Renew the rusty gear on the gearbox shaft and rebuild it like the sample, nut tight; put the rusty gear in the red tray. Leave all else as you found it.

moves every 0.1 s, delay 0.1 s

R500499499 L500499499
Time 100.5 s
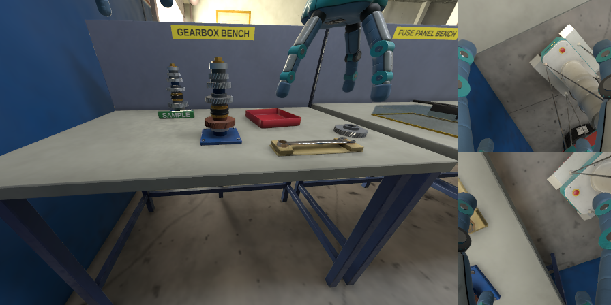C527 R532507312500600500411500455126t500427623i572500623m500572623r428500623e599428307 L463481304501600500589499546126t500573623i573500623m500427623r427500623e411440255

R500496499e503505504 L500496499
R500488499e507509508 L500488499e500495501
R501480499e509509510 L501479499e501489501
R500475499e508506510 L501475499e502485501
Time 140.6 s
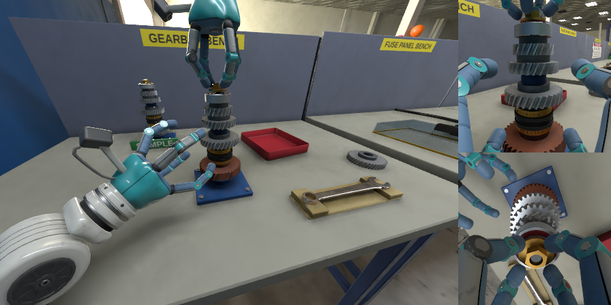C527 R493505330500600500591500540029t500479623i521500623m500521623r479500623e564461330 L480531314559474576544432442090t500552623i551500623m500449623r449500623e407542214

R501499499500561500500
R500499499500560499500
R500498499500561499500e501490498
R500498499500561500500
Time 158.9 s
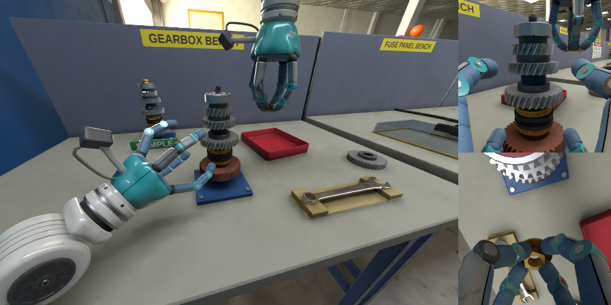C527 R519517333500600500577500564014t500487622i517500624m500515622r481500624e591465326 L480531314559474576544432442090t500552623i551500623m500449623r449500623e407542214

R509530500501538500500e507510498
R508531500500537500500
R508529500500537500500
R509529499500537500500
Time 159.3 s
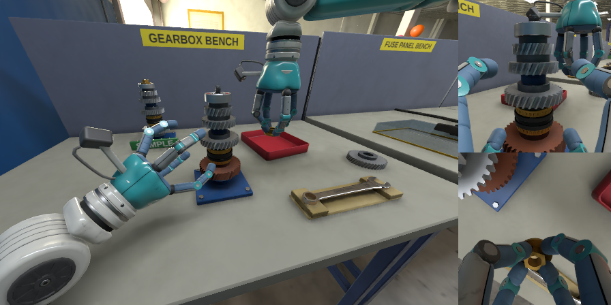C527 R523530333500600500599500514014t500487622i517500624m500515622r481500624e594469325 L480531314559474576544432442090t500552623i551500623m500449623r449500623e407542214

R509530499501537500500
R508530500501535500500
R507530500500532500500
R505532500500524500500
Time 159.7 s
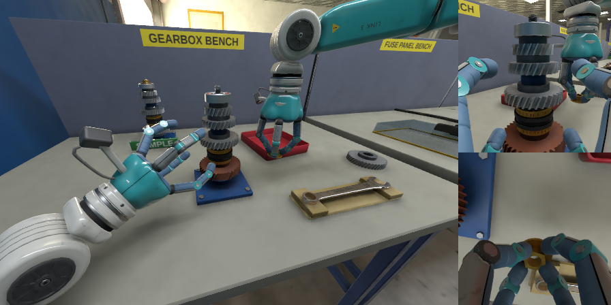C527 R526544333500600501592500461014t500487622i517500624m500515622r481500624e596476324 L480531314559474576544432442090t500552623i551500623m500449623r449500623e407542214

R503533499500516500500
R502528499500508500500
R501520499
R500513500
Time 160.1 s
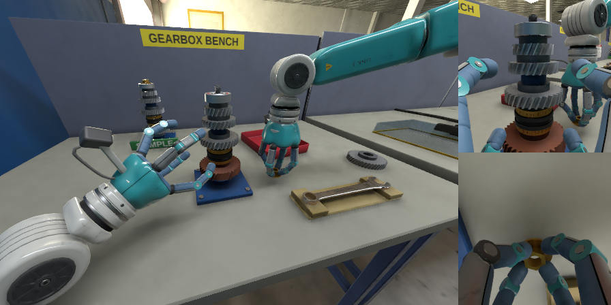C527 R528558333501600500579500439014t500487622i517500624m500515622r481500624e596483324 L480531314559474576544432442090t500552623i551500623m500449623r449500623e407542214

R501509500e499503500
R500504499e500501500
Re498499501
R500499499
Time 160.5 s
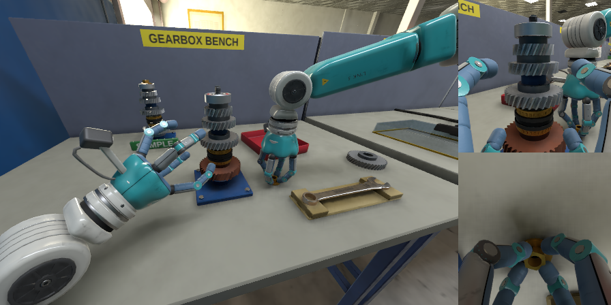C527 R528563333500600500579500439014t500487622i517500624m500515622r481500624e595485324 L480531314559474576544432442090t500552623i551500623m500449623r449500623e407542214

hold
Rt500509495m500486492r519500490
R501498500t500498499i493500495m500497497r508500495
R501497500t500478502i516500500m500519502r486500500
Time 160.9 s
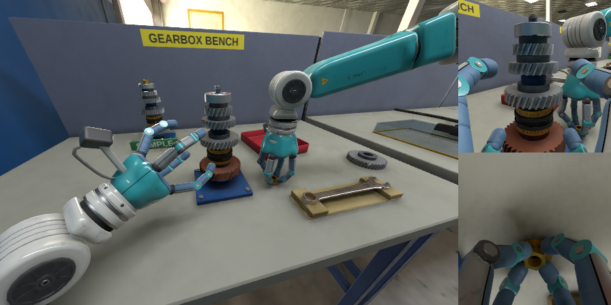C527 R528563333500600500579500439014t500487622i517500624m500515622r481500624e595485324 L480531314559474576544432442090t500552623i551500623m500449623r449500623e407542214

Rt500466502i531500500m500534502r470500500
R500496499t500467501i534500501m500536502r467500500
R500489499i523500499m500524499r477500499
R499480499i511500499m500511499
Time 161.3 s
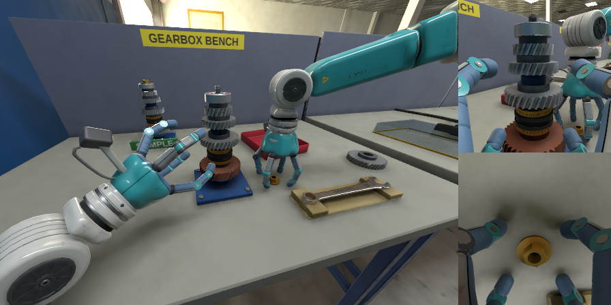C527 R528561333500600500579500439076t500454624i544500624m500544624r456500624e595485324 L480531314559474576544432442090t500552623i551500623m500449623r449500623e407542214

R497467499m500504499
R495456499
R492449499
R489445499
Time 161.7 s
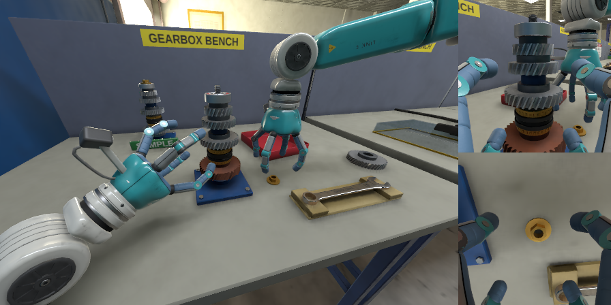C527 R526544333500600501579500439088t500449623i550500623m500551623r450500623e596476324 L480531314559474576544432442090t500552623i551500623m500449623r449500623e407542214

R487444499
R486445498
R486445498
R486446498e485476503
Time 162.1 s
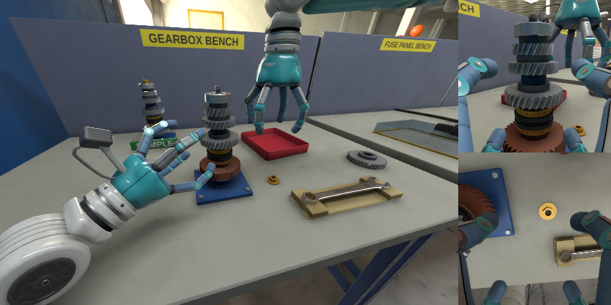C527 R521523333500600501579500439088t500449623i550500623m500551623r449500623e593469325 L480531314559474576544432442090t500552623i551500623m500449623r449500623e407542214

R482449499e482475503
R476454498e474480505
R468464497e466487507
R461473497e460490507
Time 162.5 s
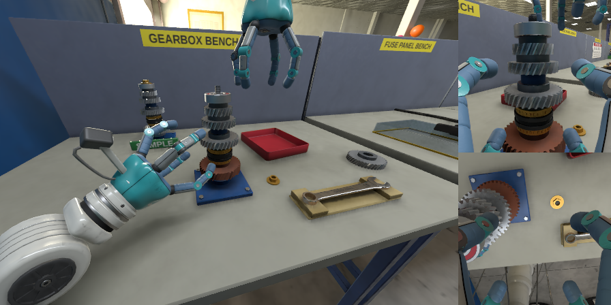C527 R510502332500600500579500439088t500449623i550500623m500551623r449500623e581458327 L480531314559473576544432442090t500552623i551500623m500449623r449500623e407542214

R460486497
R464497497
R474509497
R484519498
